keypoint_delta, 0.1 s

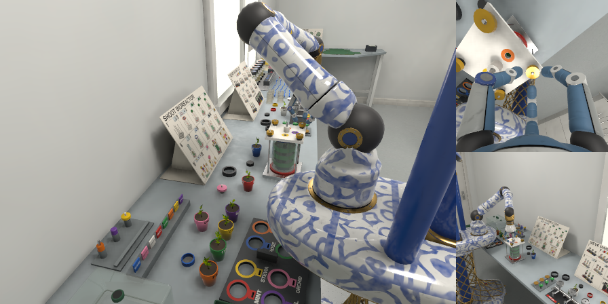R 274 384 954, -1 100 1, 100 1 4, 37, tips 0 -26 146, 23 13 147, -23 13 146. Base. Camera 602, -1 48 88, 100 2 0

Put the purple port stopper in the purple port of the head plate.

R492468474506500487493500512t500501500i500500500m500500500 B500500500
